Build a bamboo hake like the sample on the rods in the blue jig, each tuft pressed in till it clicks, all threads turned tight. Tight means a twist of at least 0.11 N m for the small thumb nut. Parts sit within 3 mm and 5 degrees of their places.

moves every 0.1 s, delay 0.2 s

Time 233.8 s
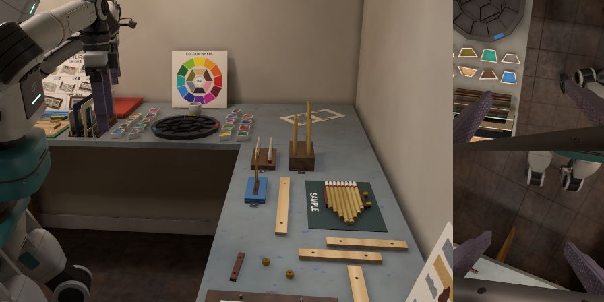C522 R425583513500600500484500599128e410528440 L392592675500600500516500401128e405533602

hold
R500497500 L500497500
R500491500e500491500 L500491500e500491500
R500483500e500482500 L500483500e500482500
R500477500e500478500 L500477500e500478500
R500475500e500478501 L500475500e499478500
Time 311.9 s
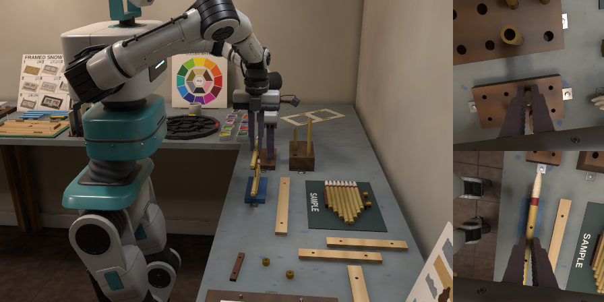C522 R519622559499600501599501487011e495520496 L535651613500600500487500401010e491559670

R500508500
R500506500
R500503500
R500503500
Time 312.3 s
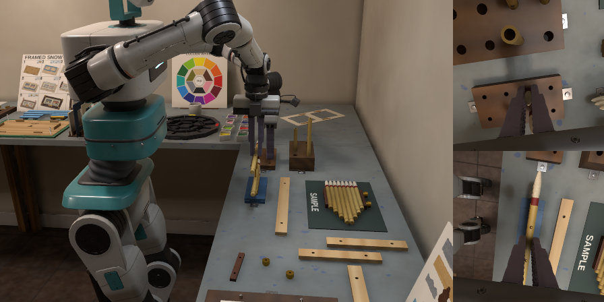C522 R519626559499600501599501487011e496522496 L535651613500600500487500401010e491559670

hold
hold
hold
hold
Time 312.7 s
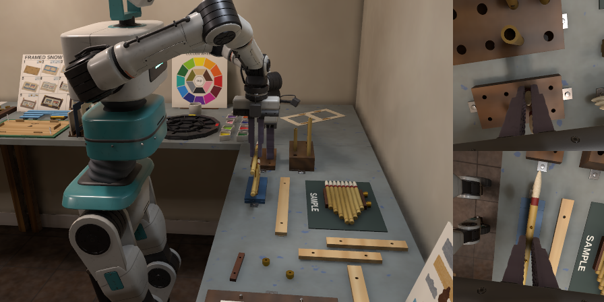C522 R519626559499600501599501487011e496523497 L534651613500600500487500401010e491559670

R500507500 L500496500
R500517500 L500490500
R500525500 L501479500
R501527500 L503469499
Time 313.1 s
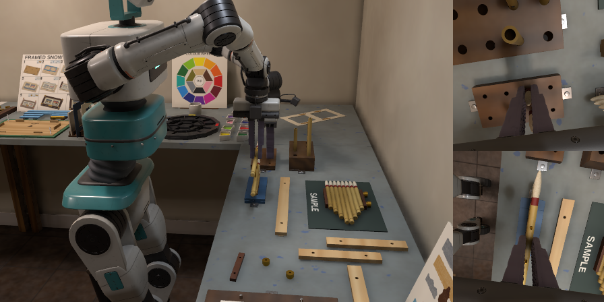C522 R519629559499600501599501487011e496524497 L534650613501600500487500401010e491559670

R500520500 L508462496
R500511500 L515459492
R500505500 L524459488
L530461485e517481477
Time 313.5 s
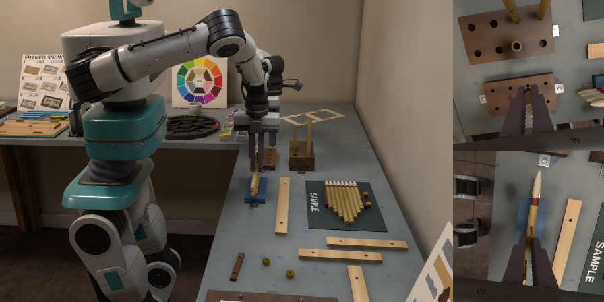C522 R519638559499600501599501487011e499530499 L537635612501600500487500401010e491554671

Re499497502 L532463484e518482474
L533463484
L533464484
L531466484
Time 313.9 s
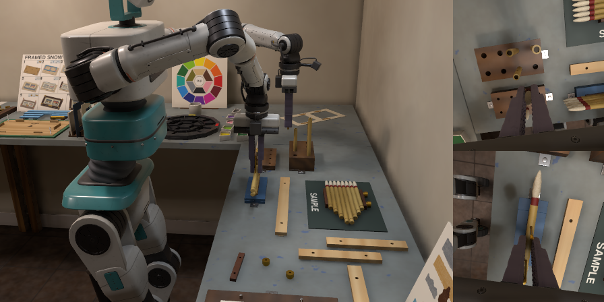C522 R519639559499600501599501487011e499530499 L550618606500600500487500401010e498547662

L526475487
L520485491
L512495495
L506502498
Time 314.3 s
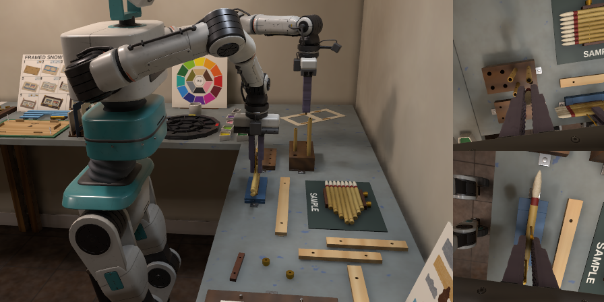C522 R519639559499600501599501487011e499530500 L563605600500600500487500401010e505542649

L502504500
hold
hold
hold
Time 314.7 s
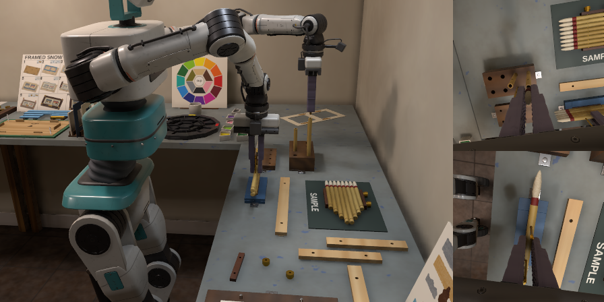C522 R519639559499600501599501487011e498530500 L566605600500600500487500401010e506541645

R500500500500500500513 L500503500
L500506500
L499509500
L499510500
L500510500
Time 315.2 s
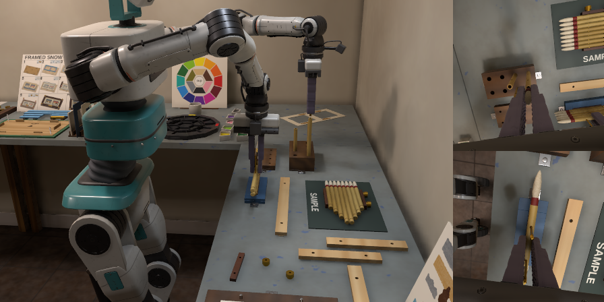C522 R519639559499600501599501487011e498530499 L566607599500600500488500401010e506542646

L500510500
L500509500
L500510501
hold
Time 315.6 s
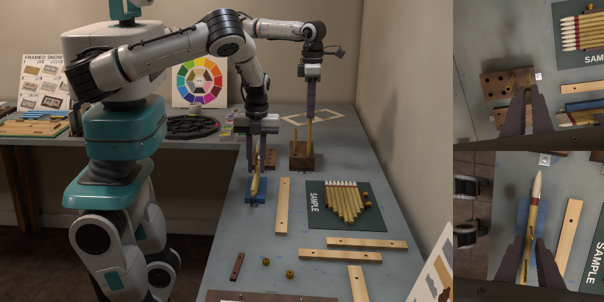C522 R519639559499600501599501487024e499530500 L565610599501600500488500401010e506544646

L500510501
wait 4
R502501500
R503501500
hold
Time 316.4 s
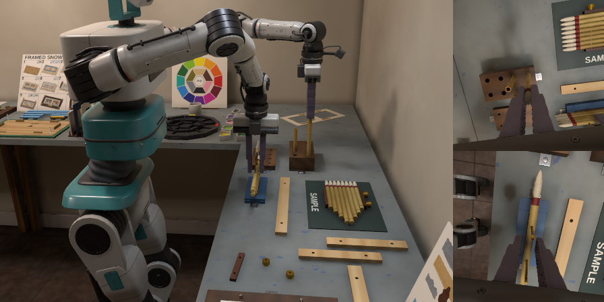C522 R519639559499600501599501487024e499530500 L566610599501600500488500401010e506544646

hold
hold
R501494500 L500501501
R501485500 L500492501
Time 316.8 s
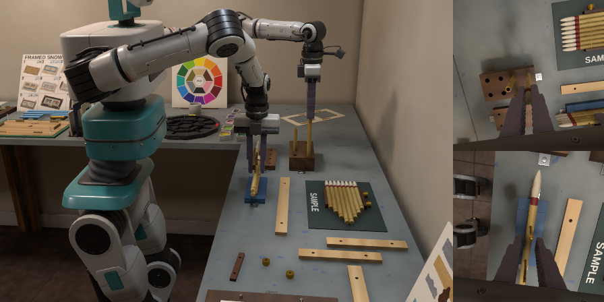C522 R519639559499600501599501487024e499530500 L566610599501600500488500401010e506544646

R500472500 L500480500
R499462500 L499470499
R501460501502502497500 L499465499500500501500
R503462502504505494500 L499464499499499502500
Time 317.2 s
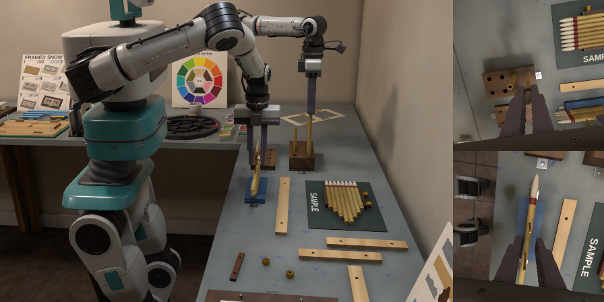C522 R520630559499600501599501487024e497526498 L566605600500600500488500401010e506542646

R506467503506509490500 L495468495497496505500
R508472504509512487500e481468489 L490475490494492509500
R509476504511513485500 L485487485490488513500
R510477504512514484500 L482496482488485517500
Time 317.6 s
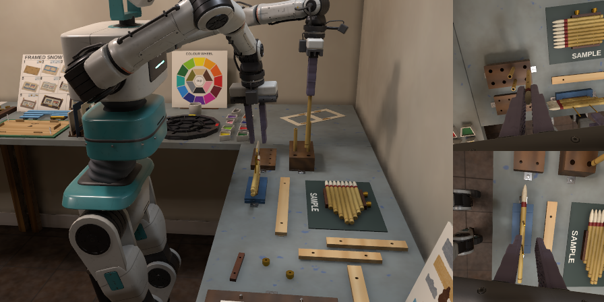C522 R521614560512599508597490477024e492514492 L564590598495600496492495400010e506536643

R510476505512515483500 L480500481487484519500
R509475504512515483500 L481499479486484519500
R508476503512515484500e474473513 L481498480486484518500
R509477502511515485500e488489502 L482498480487484518500
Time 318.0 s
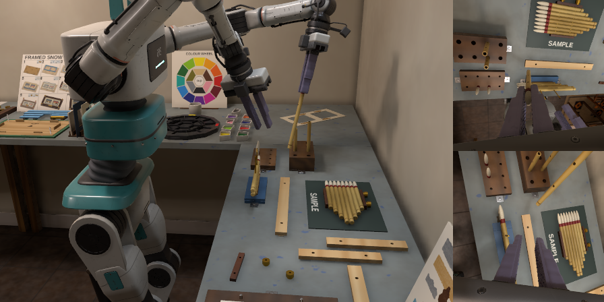C522 R526603562539590521585474453024e481499491 L556587589474593473518478404010e507539640

R511479503511514485500e499500496 L483498480487485518500
R513483504511512486500e505505499 L485498482488486517500
R515493506508509490500 L489498487491489512500
R518503506505505493500 L493498491494493508500
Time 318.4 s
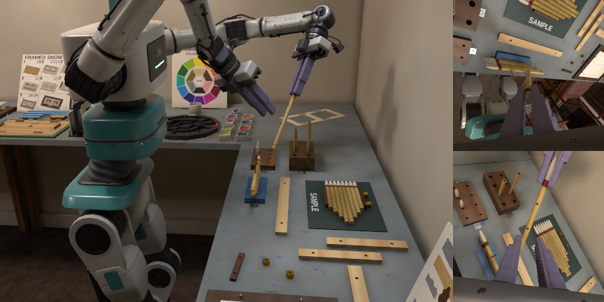C522 R530594563563574525566467432024e474493493 L549586580461575447547468418010e507546644

R519511505 L497499496497497504500
R518514504500501499500
R512512504
R506507503e505505505
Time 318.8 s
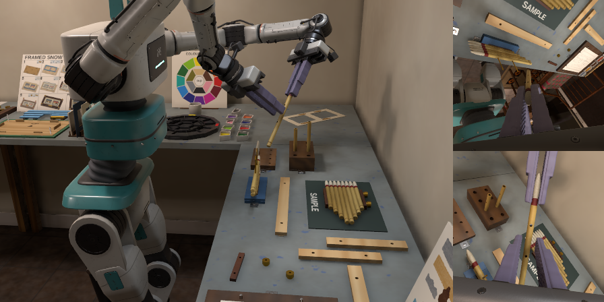C522 R537596566570567525558467426024e480498495 L546586577459567438558467426010e506551648

R503503501e501501502
hold
hold
hold
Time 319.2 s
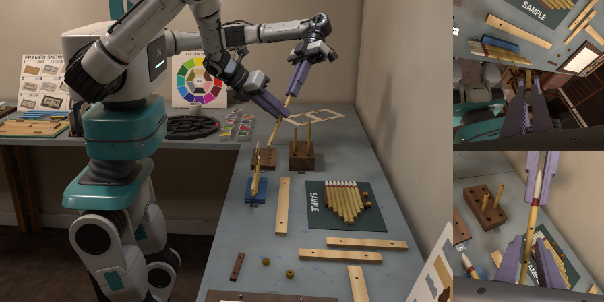C522 R540598567570567524558466426024e483501497 L546586577459567438558467425010e506551648

hold
hold
R499499499
hold
hold
hold
R500500500500500500476
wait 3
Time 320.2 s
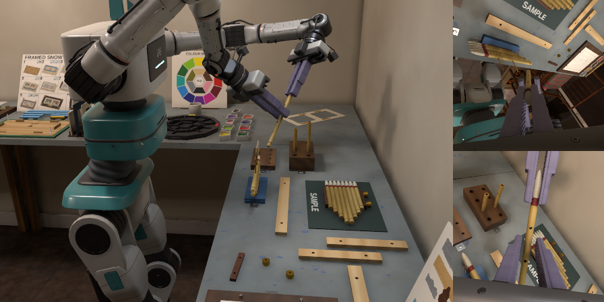C522 R540598567570567524558466426024e483501497 L546586577459567438558467425010e506551648

hold
hold
R500500500
L500500500
hold
hold
L500500500500500500514
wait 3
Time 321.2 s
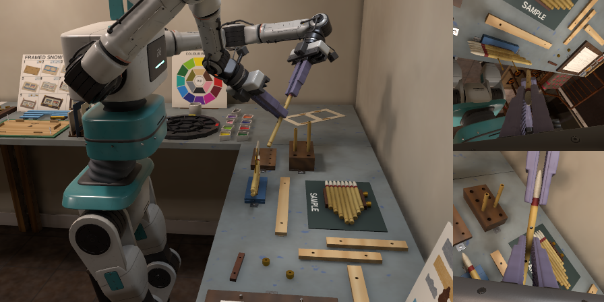C522 R540598567570567524558466426011e483501497 L546586577459567438558467426010e506551648

hold
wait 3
R498503498 L503495504
R496507495 L506491510
R492511492499498502500 L506493518502502497500e499489501
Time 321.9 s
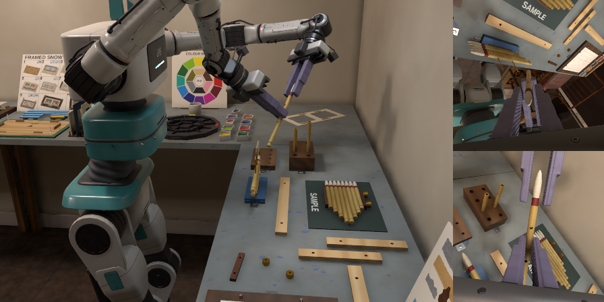C522 R540598567570567524558466426011e483501497 L546586577459567438558467426024e506551648

R490513490497496505500 L502500524505506494500
R487514491493492510500e492490501 L493514527507509490500
R486514495490489514500e491486505 L484530528510512486500
R486513498489488515500e493491505 L480538528511513485500
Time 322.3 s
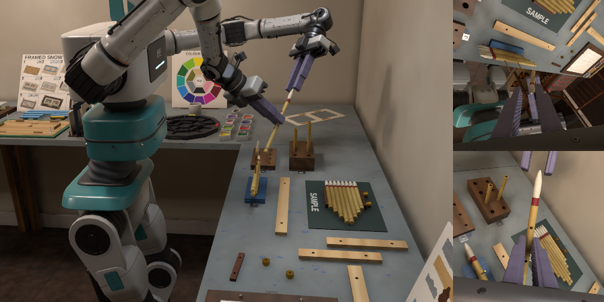C522 R537603563567570525561467428011e483502494 L548584584459571442553467422024e505547648

R487511499489487515500e497498502 L480539526511513485500
R487509498489486515500e508510490 L479540525512514484500
R485510498488486516500e518522483 L478541526512515483500
R483512497488485517500e521527488 L477542527512515483500
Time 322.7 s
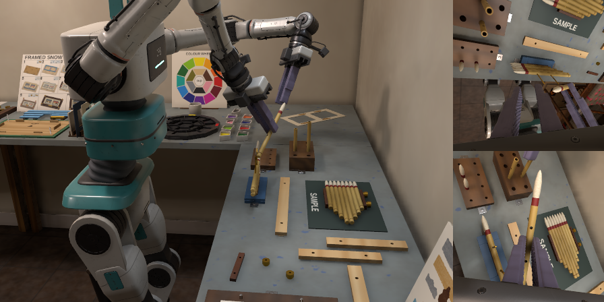C522 R531608562546586522579471446011e480498496 L540599596468587463530472409024e498548661

R483511497488485518500 L478542528513515484500
R484511497488485517500 L480542525512514485500
R485512497489486515500 L483543521510512487500
R489513497492490511500 L488545515507509491500
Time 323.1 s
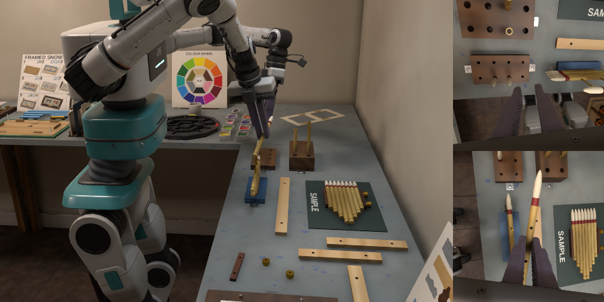C522 R524613560519597512594485470011e489509491 L529617608486598487503487401024e489551673

R494514498495494507500 L493547508504505495500
R498513499497497504500 L497544503
R500510499 L499538501
R500506500 L500527500500500499500
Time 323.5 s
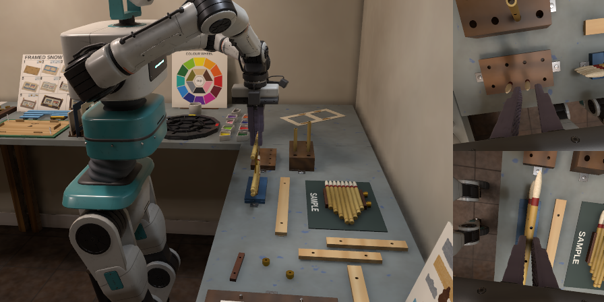C522 R519618559501600501599500486011e494518496 L524638615499600500488500401024e484557677

R500502500 L500515500
L500507500
hold
hold
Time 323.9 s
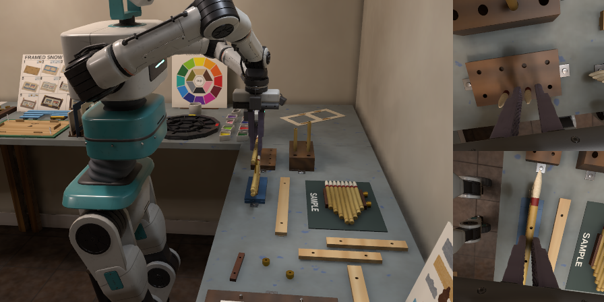C522 R519621559499600500599501487011e495520497 L523650615500600500488500401024e485562676

R500500500 L500500500500500500476
R500502500
R500505500
R500507500
R500508500
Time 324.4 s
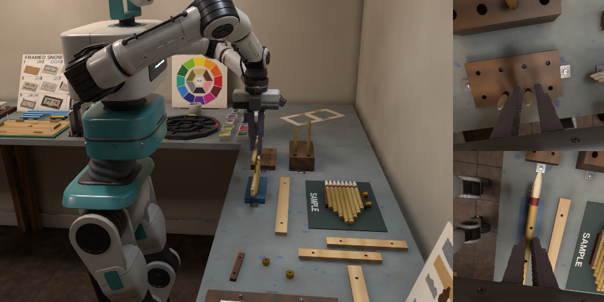C522 R519621559499600500599501487011e495520497 L523651615500600500488500401024e485562676

R500509500
R500508500
R500506500
hold
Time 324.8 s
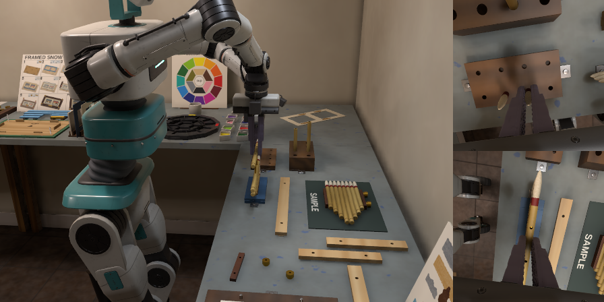C522 R519625559499600500599501487011e496522497 L523651615500600500488500401010e485562676

L500500500
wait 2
R500499500500499500500
R500496500
R501495500
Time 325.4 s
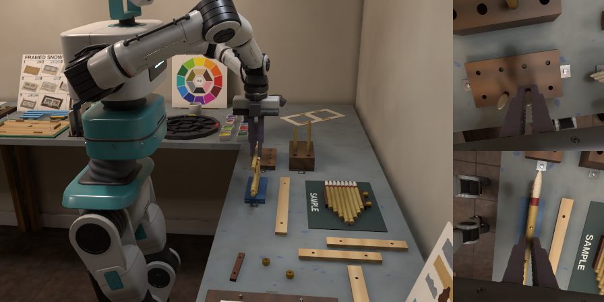C522 R519626559500600499599500487011e496522498 L523651615500600500488500401010e485562676

R501496500
R500499500
R500501500
R500503500
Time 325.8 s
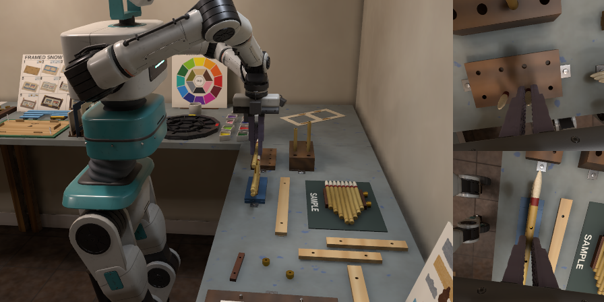C522 R519624559500600499599500488011e496521498 L523651615500600500488500401010e485562676

R500504500
R500504500
R500504500
hold
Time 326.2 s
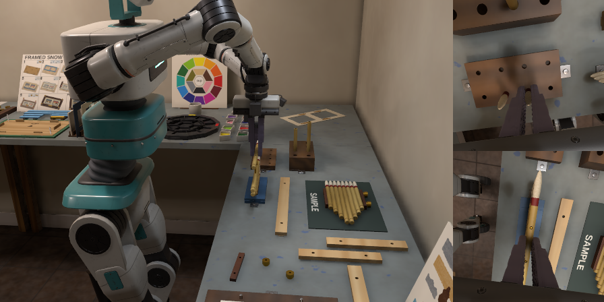C522 R519626559500600499599500488011e496522498 L523651615500600500488500401010e485562676

hold
hold
R500506500 L500495500
R500514500 L500489500
R500519500 L501478500
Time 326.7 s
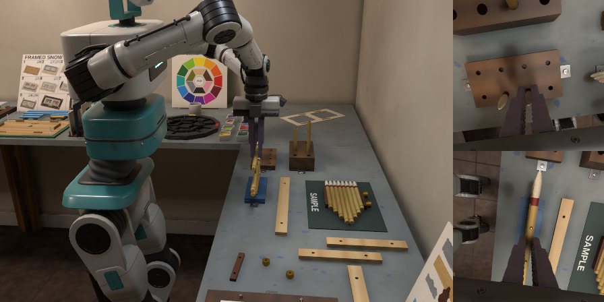C522 R519627559500600499599500488011e496522498 L523651615500600500488500401010e485562676

R500521500e503509506 L504468500
R499516500 L513463498
R500508500 L523462496e511484491
R500503499 L534465494
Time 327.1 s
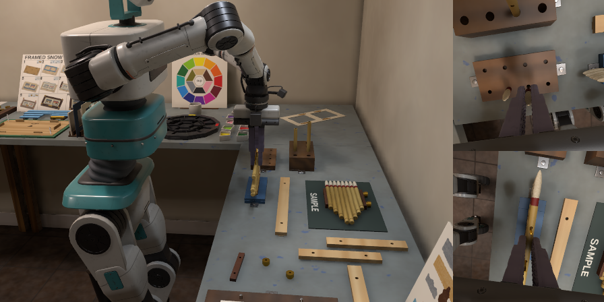C522 R519634559499600499599501488011e498526500 L524641615501600500488500401010e484559677

L542469493
R500500500 L545471493
L545471493
L545471492
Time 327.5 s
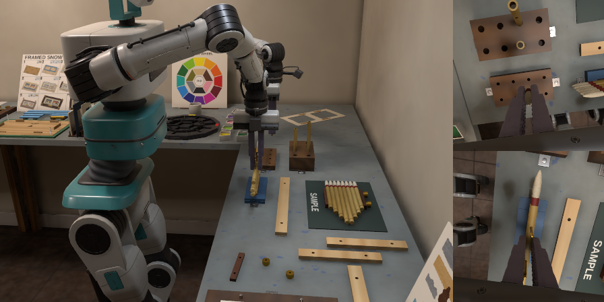C522 R519637559500600500599500488011e498527500 L538626613500600500488500401010e491553671

L544472493
L537480494
L529489496500500499500
L518498498
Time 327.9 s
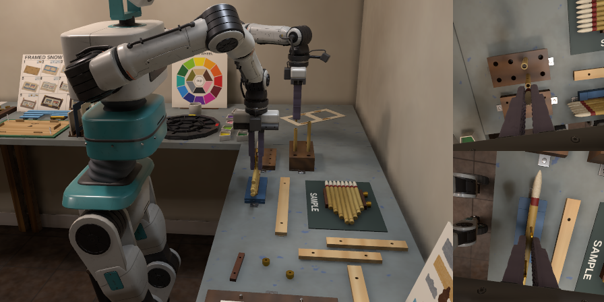C522 R519636559500600499599500488011e498527500 L558613610499600500488500401010e501548658

L508503500
L502504501
hold
hold
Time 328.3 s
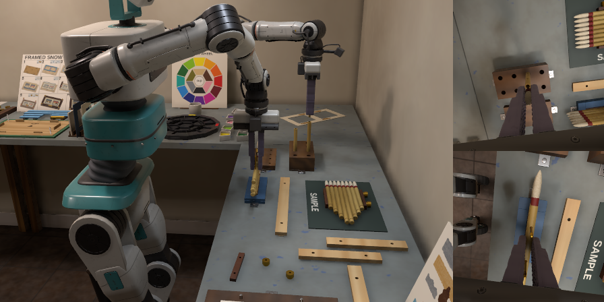C522 R519636559500600499599500488011e498527500 L567611609500600500487500401010e504547651

hold
R500500500500500500513 L500503500
L499507500
L499509500
L500510500
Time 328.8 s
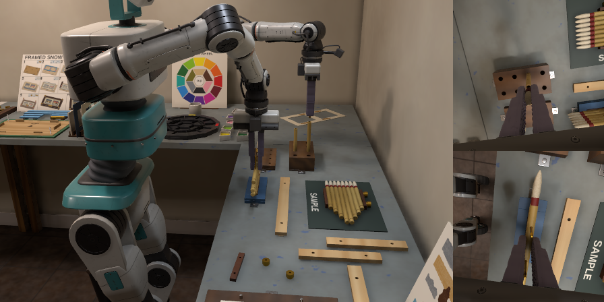C522 R519636559500600500599500488011e498527500 L567611609500600500487500401010e504548651

L500510499
L500510499
L500509500
L500511501
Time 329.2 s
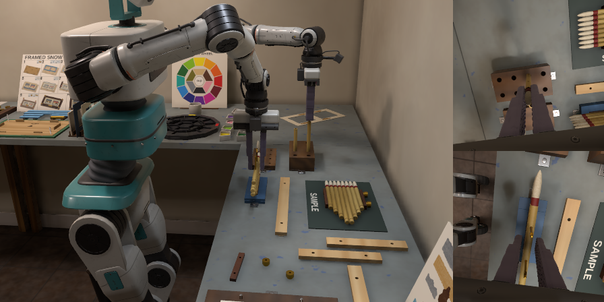C522 R519636559500600499599500488024e498527500 L567616609500600500488500401010e504550651

hold
hold
L499510501
hold
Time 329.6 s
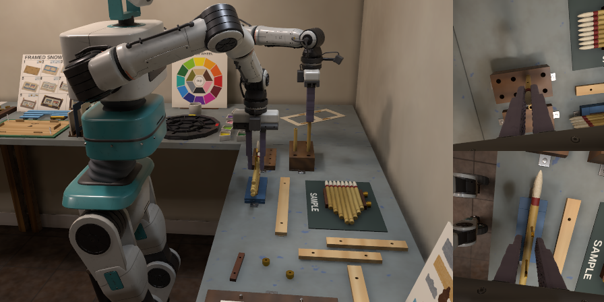C522 R519636559500600500599500488024e498527500 L567616609501600499488500401010e504550651

hold
R502501501
hold
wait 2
R501494500 L499502501
